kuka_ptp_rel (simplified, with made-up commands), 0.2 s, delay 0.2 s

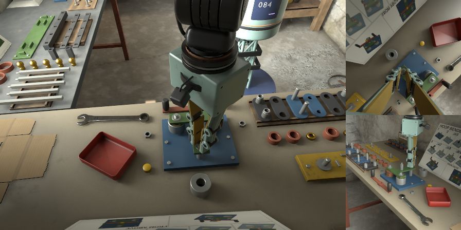R joints 26 56 80 0 44 28, 862 -403 94, 0 0 -100, -81 -59 0, 18. Torso joints 166. Camera 1179 -469 562, -65 0 -76, 6 100 -5

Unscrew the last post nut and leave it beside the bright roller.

PTP_REL {A1 0.02, A2 -0.01, A3 0.00, A4 0.08, A5 0.01, A6 -17.96}
GRIP(0.2)
